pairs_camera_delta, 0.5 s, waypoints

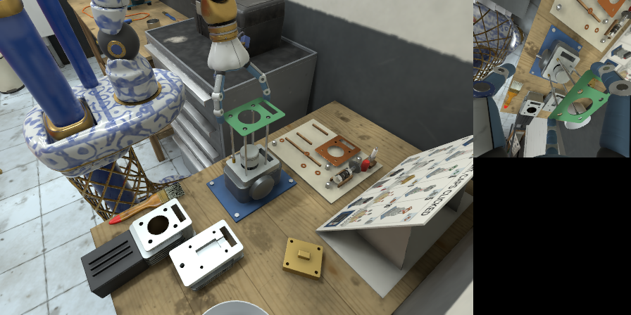R -2 -134 626, 16 78 61, 54 45 -71, 130, tips 0 -71 147, 64 36 146, -65 36 146. Base. Camera 622, -4 -68 -73

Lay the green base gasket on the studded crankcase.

position x=+2 y=+47 z=+50 rotation rx=-0.1 ry=+0.0 rz=+0.7 grip=-15 thumb thumb_x=+0 thumb_y=+0 thumb_z=+0 index index_x=-38 index_y=-5 index_z=+1 middle middle_x=+38 middle_y=-6 middle_z=+2
